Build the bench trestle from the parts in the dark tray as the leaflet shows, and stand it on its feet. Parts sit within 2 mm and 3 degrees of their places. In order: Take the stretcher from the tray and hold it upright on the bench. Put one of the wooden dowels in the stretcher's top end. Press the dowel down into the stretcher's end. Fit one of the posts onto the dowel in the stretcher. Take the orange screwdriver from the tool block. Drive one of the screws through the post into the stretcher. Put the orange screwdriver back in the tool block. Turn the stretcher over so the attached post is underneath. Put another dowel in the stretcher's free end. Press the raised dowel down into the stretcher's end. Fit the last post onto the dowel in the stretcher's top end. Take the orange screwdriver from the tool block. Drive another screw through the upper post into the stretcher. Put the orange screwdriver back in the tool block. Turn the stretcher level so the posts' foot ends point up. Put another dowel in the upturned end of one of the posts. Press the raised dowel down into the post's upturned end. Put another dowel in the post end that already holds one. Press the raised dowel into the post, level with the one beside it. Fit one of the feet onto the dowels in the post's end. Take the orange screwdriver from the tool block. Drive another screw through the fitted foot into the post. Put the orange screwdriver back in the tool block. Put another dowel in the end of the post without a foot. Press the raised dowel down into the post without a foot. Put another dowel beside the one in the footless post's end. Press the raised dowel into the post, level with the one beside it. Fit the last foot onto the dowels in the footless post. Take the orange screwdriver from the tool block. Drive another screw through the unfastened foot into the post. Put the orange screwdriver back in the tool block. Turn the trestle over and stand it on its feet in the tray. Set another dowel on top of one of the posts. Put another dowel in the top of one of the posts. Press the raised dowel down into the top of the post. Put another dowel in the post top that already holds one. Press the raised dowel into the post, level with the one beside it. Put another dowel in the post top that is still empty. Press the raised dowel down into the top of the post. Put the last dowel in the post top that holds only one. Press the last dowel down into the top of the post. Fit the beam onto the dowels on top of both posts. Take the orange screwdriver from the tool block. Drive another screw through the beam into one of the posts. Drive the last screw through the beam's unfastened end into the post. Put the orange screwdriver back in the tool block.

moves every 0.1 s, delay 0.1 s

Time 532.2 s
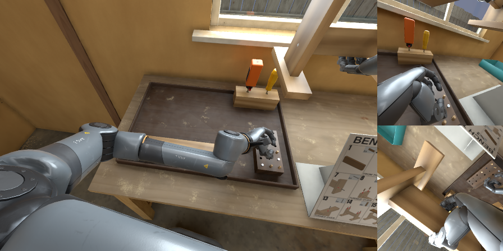C553 R610552359512500599501600500063t517511624i528591625m506591625r483591621e624525226 L571630325570566473471492405007t517470607i525437609m506456575r487460566e439595313

L509499487516518519500e528460528
L509501488516518519500
L509503488516518519500
L508505488516518519500
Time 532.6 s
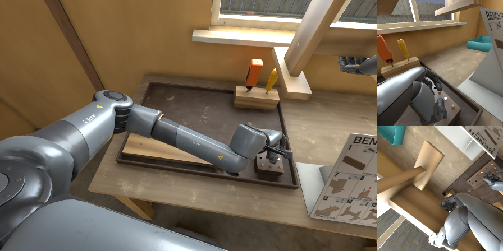C553 R610552359512500599501600500063t517511624i528591625m506591625r483591621e624525226 L574631321541588477447502415007t517470607i525437609m506456575r487460566e451578325

L508506488516517519500
L508507488516517519500e540470502
L507506489514515517500
L505504492510511512500
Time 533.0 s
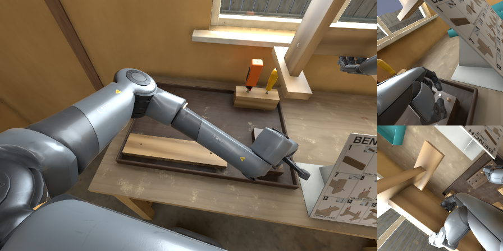C553 R610552359512500599501600500063t517511624i528591625m506591625r483591621e624525226 L577635317510599492426502433007t517470607i525437609m506456575r487460566e467566328

L502502494506506507500
L500500497503503503500
hold
hold
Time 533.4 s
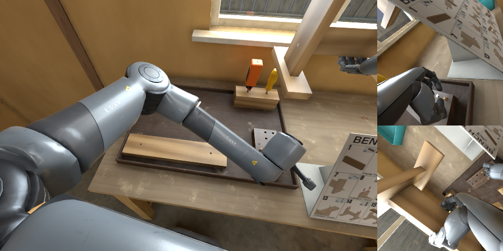C553 R610552359512500599501600500063t517511624i528591625m506591625r483591621e624525226 L578637316500600500420500440007t517470607i525437609m506456575r487460566e475561326

L499499498500500500500
hold
hold
hold
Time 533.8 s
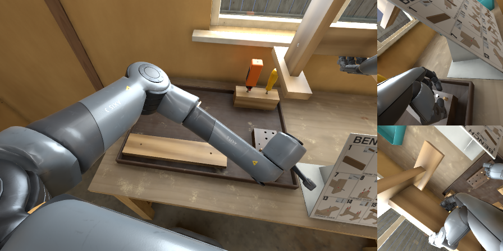C553 R610552359512500599501600500063t517511624i528591625m506591625r483591621e624525226 L578637316500600500420500440007t517470607i525437609m506456575r487460566e475561326

hold
L498501499
L498503499
L498506499
L499508499
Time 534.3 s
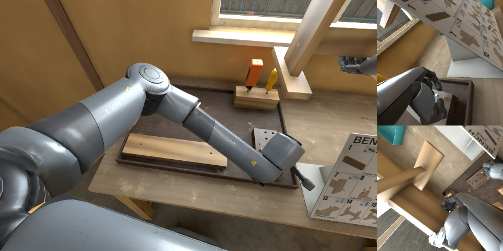C553 R610552359512500599501600500063t517511624i528591625m506591625r483591621e624525226 L578638316500600500420500440007t517470607i525437609m506456575r487460566e475561326

L499509499
L499508499
L499507499
L499505499
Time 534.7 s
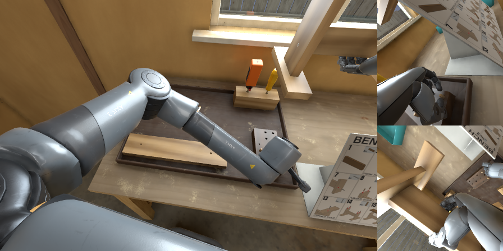C553 R610552359512500599501600500063t517511624i528591625m506591625r483591621e624525226 L578642316500600500420499440007t517470607i525437609m506456575r487460566e475564325

hold
L498500499
Lt500497500i500503500
L499499499t500495500i499505500
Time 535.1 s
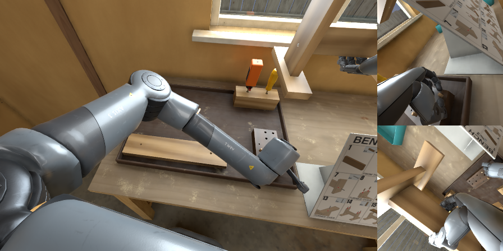C553 R610552359512500599501600500063t517511624i528591625m506591625r483591621e624525226 L577643316500600500420500440007t517470607i525437609m506456575r487460566e475565325

Li499505500
Lt500497500i499505500
Lt500498500i499505499
Lt500498500i499505500
